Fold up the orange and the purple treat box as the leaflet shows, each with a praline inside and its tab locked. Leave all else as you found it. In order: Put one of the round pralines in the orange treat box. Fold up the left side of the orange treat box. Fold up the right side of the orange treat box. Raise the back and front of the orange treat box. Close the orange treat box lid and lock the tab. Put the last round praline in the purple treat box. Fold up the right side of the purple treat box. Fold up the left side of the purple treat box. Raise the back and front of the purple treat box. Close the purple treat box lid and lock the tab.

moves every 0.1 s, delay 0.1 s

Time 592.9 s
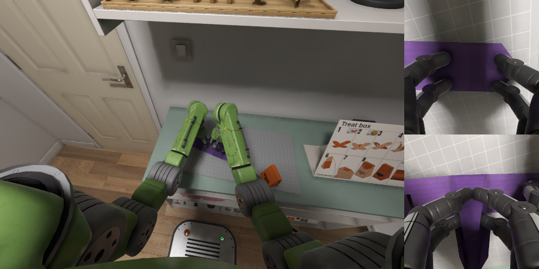C554 R522666350500600500411500545000t519495646i518508646m482516646r482481646e539622278 L494677367501600500411500545050t518533646i518467647m482467646r482534647e467624294

hold
Lr500502500
Li500495500r500501500
Ri500497499 Li500497500
R499497496t500499500i500500499m500501500r500501500 Lt500495500i500506500m500506500r500494500
R496493491t500486501i500512501m500507501r500494501 Lt500489500i500511500m500512500r500489500
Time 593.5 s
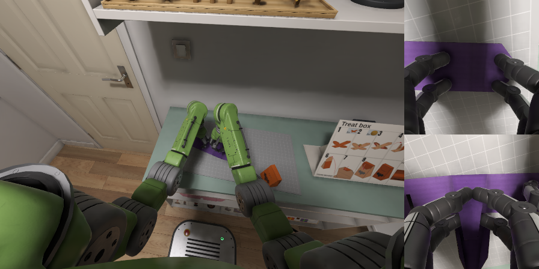C554 R522666350500600500411500545000t519495646i518508646m482516645r482482646e539622278 L494677366501600500411500545050t518533646i518467646m482467646r482534646e467624294

R495492490t500476501i500523501m500514501r500487501 Lt500489500i500512500r500488500
R496495492t500474500i500525501m500515501r500486501 Lt500489500i500512500m500512500r500488500
R497492496502500499500i500517500 Lt500489500i500512500m500512500r500489500
R499486499505500497500 Lt500491500i500512500m500510500r500489500
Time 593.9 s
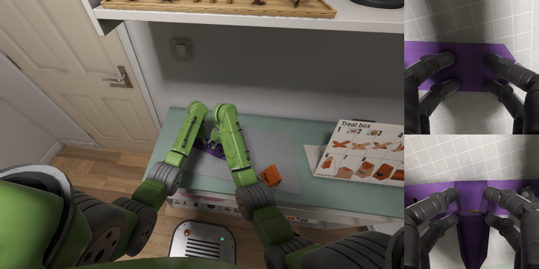C554 R520663347500600500411500545036t519473647i518526647m482527647r482472647e539622275 L494677366501600500411501545032t518521646i518473647m482478647r482523646e467624294

R507478500508500498500t500498500 Lt500496500i500512500m500505500r500501500
R517473498508500501500 Lt500501500i500502499m500501499r500497499
R529478494506500507500 L500497497t500498499i500503498m500505498r500493498
R540489490502500512500t500501500i500499500 L499485498t500496498i500504498m500507497r500491497
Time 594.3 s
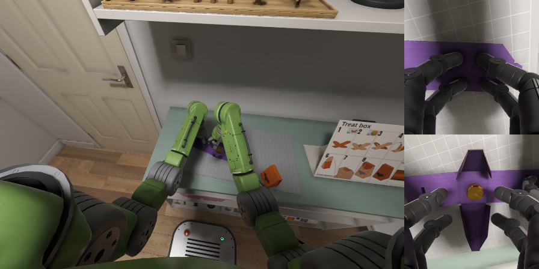C554 R523655347501599510411496545052t519466646i518534647m482532647r482467647e541621271 L494677366501600500411501545016t518514646i518482646m482487646r482520647e468624294

R546499487500499515500 L505480497499500497500t500494498i500506498m500508497r500491497
R546505486500499517500 L513488493496500493500t500495498i500507498m500507497r500493497
R538516487501499514500 L517495490494500490500t500502502i500498502m500496503r500503503
R527527489503500511500 L518497491494500488500i500500502r500502503
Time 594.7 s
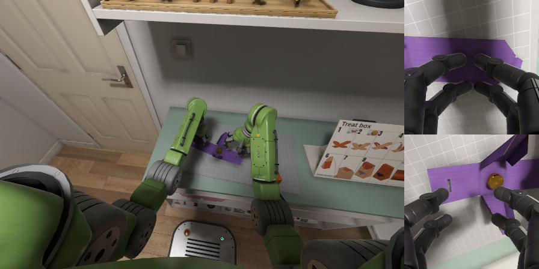C554 R541653342480597513413476544050t519467646i518533647m482533647r482467647e550624264 L496672365505600498411506545006t518509644i518487644m482494643r482510643e467622294

R517529491503500507500 L518498491494500488500m500494503
R510524494502500505500 L518498491494500488500t500500501i500501500m500499500r500499500
R505515496 L519497490495500488500t500500501i500502500m500499500
Re499491493 L518498490495500489500
